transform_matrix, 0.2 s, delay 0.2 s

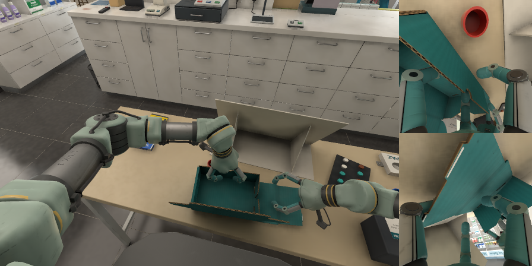R 482 -176 39, 26 66 -71, -28 75 60, 66, tips 0 -41 143, 36 21 143, -35 21 143. L 500 6 61, 9 -20 -98, 100 5 8, 44, tips 0 31 133, 26 -15 133, -25 -15 132. Base. Camera 106 17 669, 68 16 -72, 23 -97 0
right matrix: -0.927 -0.276 0.255 0.482 -0.044 0.754 0.656 -0.176 -0.373 0.597 -0.711 0.039; gripper: 0.066; thumb: 0.000 -0.041 0.143; index: 0.036 0.021 0.143; middle: -0.035 0.021 0.143
left matrix: -0.038 0.996 0.085 0.500 0.977 0.055 -0.205 0.006 -0.209 0.075 -0.975 0.061; gripper: 0.044; thumb: 0.000 0.031 0.133; index: 0.026 -0.015 0.133; middle: -0.025 -0.015 0.132
base: 0.000 0.000 0.000

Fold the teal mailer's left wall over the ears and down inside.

right matrix: -0.927 -0.275 0.255 0.482 -0.044 0.754 0.655 -0.176 -0.373 0.596 -0.711 0.039; thumb: 0.000 -0.040 0.143; middle: -0.036 0.020 0.143
left matrix: -0.038 0.996 0.085 0.499 0.977 0.055 -0.205 0.009 -0.209 0.076 -0.975 0.078; middle: -0.026 -0.015 0.132
